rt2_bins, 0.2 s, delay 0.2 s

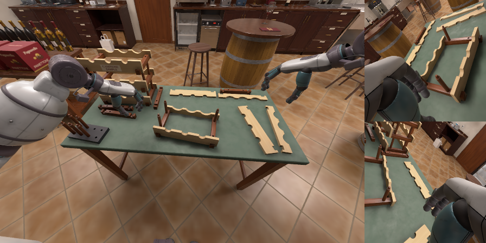R 668 -357 275, 0 1 -100, 77 64 1, 84, tips 21 5 153, 30 110 155, 6 110 154. L 601 274 186, 3 -1 -100, -65 76 -3, 39, tips 21 -28 153, 30 -87 155, 6 -88 154. Base. Head 5 50. Camera 211 6 593, 64 5 -77, 8 -100 0

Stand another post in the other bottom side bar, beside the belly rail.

0 128 128 128 128 128 128 73 128 128 128 128 128 128 128 128 128 120 165 129 129 129 136 170 128 128 128 128 128 128 128 128 128 128 128 128 128 128
